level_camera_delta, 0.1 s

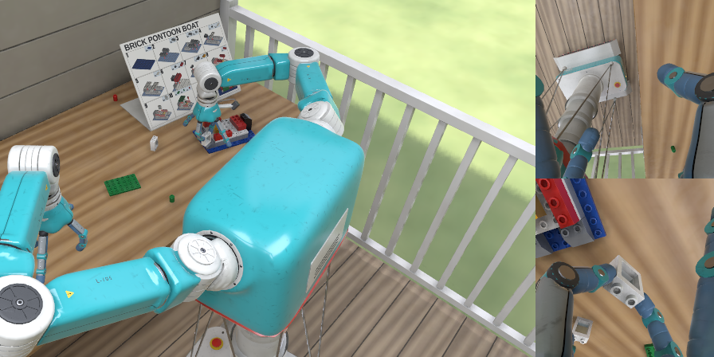R -91 1027 1276, 0 100 1, -51 1 -86, 25, tips 0 -19 122, 85 0 118, 0 19 123, -83 0 119. L -338 833 651, 0 100 0, -100 0 1, 73, tips 0 43 123, 94 0 111, 0 -43 123, -93 0 111. Base. Camera 1134, 7 68 73, 99 -10 0

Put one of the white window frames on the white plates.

R530490535501516499485t500526483i500500500m500463473r503500502 L500500500500500500499t500499500i503500497m500500499r497500497 B500500500
